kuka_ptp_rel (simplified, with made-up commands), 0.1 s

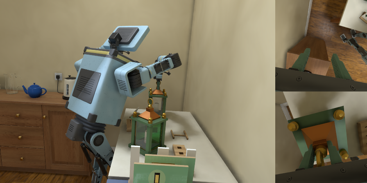R joints 132 15 -111 83 112 -78 109, 530 -56 251, 0 0 -100, -73 -68 0, 31. L joints 136 62 -90 93 -77 111 -11, 469 401 390, 0 0 -100, -70 -72 0, 55. Torso joints 449. Base. Camera -795 -1133 622, 69 69 -24, 71 -70 5

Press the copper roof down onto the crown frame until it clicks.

R: GRIP(0.0)
